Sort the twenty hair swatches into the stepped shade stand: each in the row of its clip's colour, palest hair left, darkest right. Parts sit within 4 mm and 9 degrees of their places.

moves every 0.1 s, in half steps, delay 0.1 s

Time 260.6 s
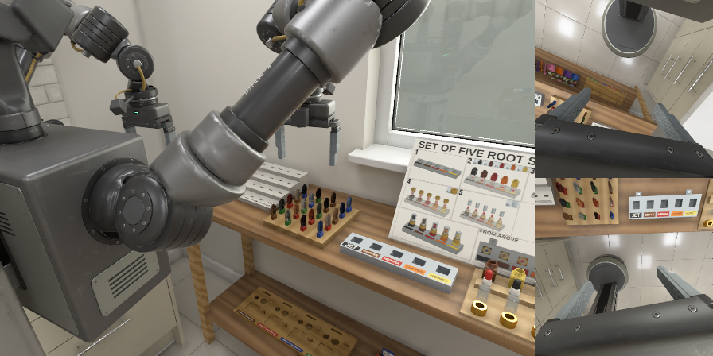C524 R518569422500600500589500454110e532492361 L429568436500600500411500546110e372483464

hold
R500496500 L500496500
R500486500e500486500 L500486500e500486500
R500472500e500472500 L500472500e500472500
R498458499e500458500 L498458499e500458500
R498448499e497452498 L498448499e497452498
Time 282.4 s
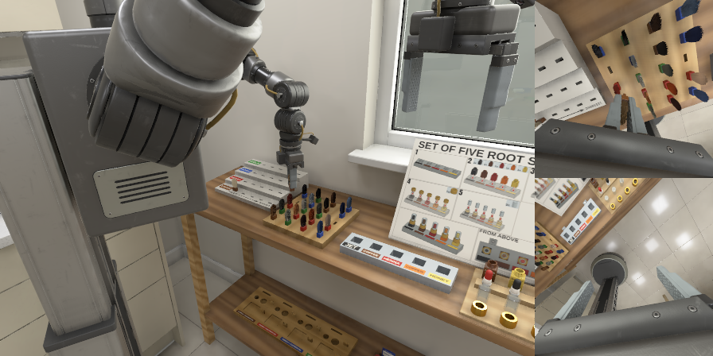C524 R558532360500600500539500408110e530455304 L511620498501600500521500402011e472523536

L409500572500546500500
L408500570500546500500
L408500570500546500500e394488539
L409502568500546500500
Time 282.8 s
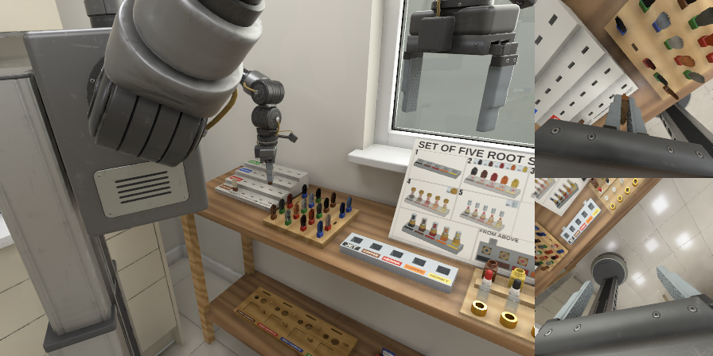C524 R558532360500600500539500408110e530455304 L493620513500600500489500401011e452521547

L416504565500546500500
L422508559499546502500
L437510550502546501500
L449512539502544501500
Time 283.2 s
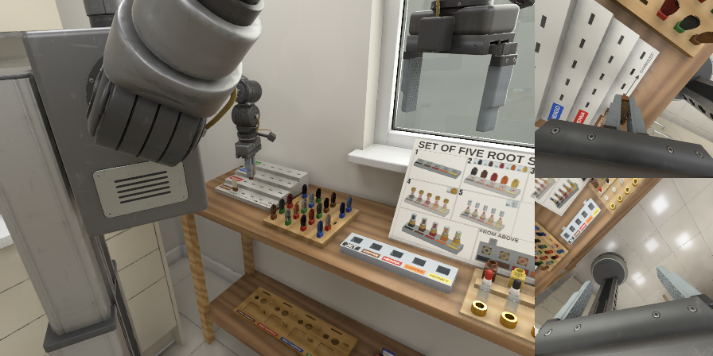C524 R558532360500600500539500408110e530455304 L474621527500600499455500411011e427521553

L468510525502534501500
L481510514500524500500
hold
L496504502
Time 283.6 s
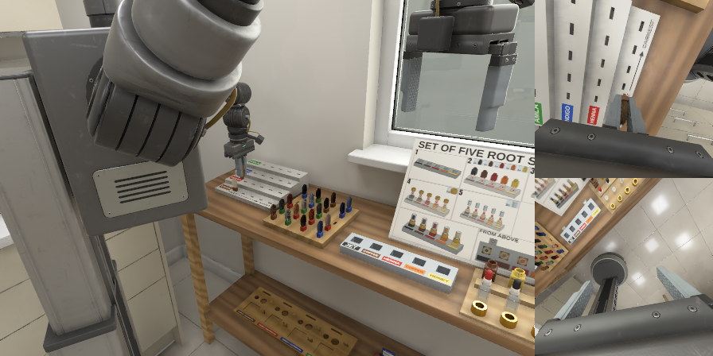C524 R558532360500600500539500408110e530455304 L468623532500600500437500423011e422521553

hold
hold
L501500498500502500500
hold
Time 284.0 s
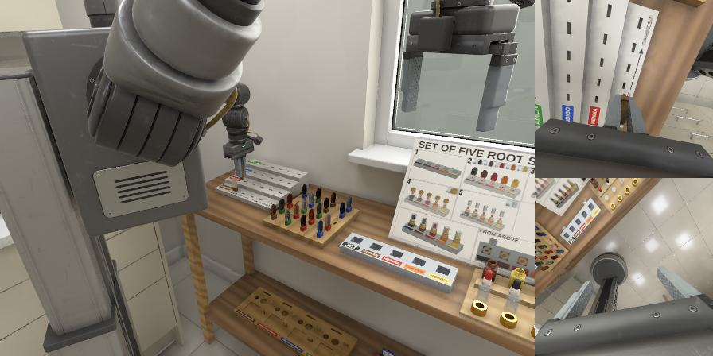C524 R558532360500600500539500408110e530455304 L468624532500600500436500423011e421522553

hold
hold
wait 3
L500530500
L501558498
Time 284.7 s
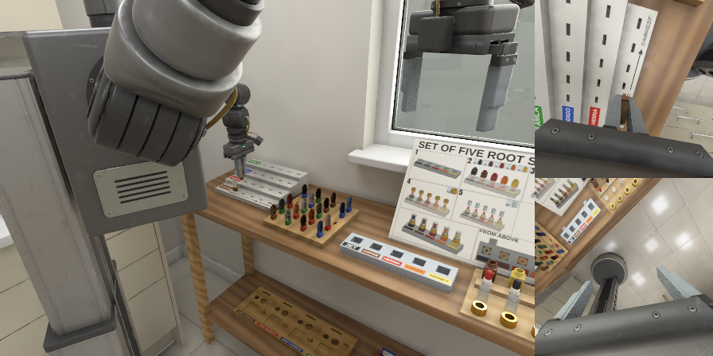C524 R558532360500600500539500408110e530455304 L468624532500600500436500423011e422522553

L501570498
L502560501
L500544500
L500532500
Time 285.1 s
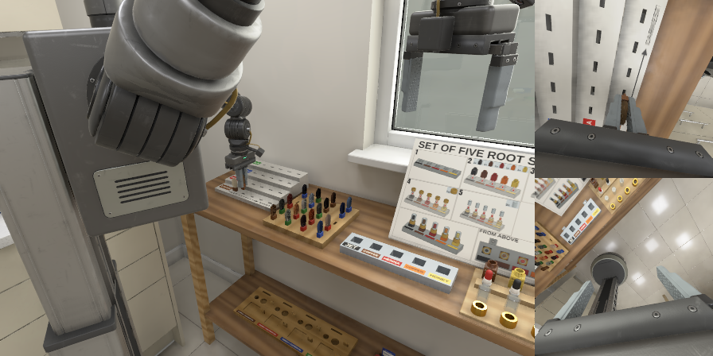C524 R558532360500600500539500408110e530455304 L469635531500600500436500423011e426527553

L501522498
L500518500
hold
hold
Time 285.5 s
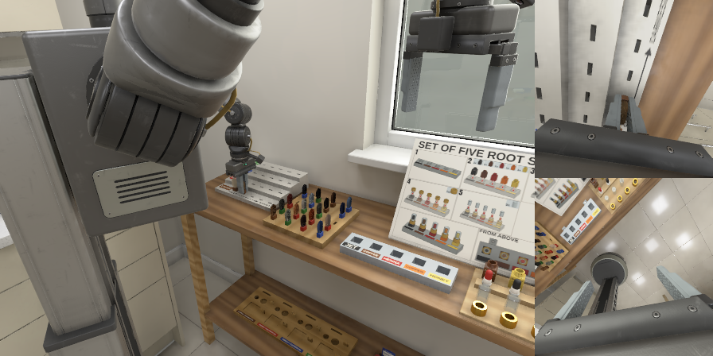C524 R558532360500600500539500408110e530455304 L469641531500600500436500423011e427530552

hold
hold
L498500499500500500514
hold
hold
